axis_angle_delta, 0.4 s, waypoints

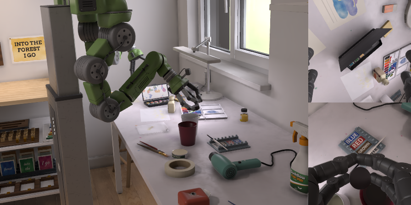R 391 -270 177, 52 -48 -71, -76 -65 -11, 0, tips 18 -8 140, 18 2 137, -18 22 146, -18 -21 145. L 448 512 174, 30 -40 -87, 75 -46 48, 126, tips 18 74 147, 18 -74 147, -18 -74 147, -18 74 147. Base. Camera -368 -1698 649, 35 89 -27, 92 -38 -5

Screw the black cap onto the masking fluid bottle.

right position: 0.0 0.0 0.0; gripper: 2.8; thumb: 0.0 -1.6 0.5; index: 0.0 2.0 0.9; middle: 0.0 -0.3 0.0; ring: 0.0 0.2 0.0
left position: 0.0 -0.1 0.0; rotation: 0.20 -0.15 -0.97 0.5
base: -1.3 -1.2 1.6
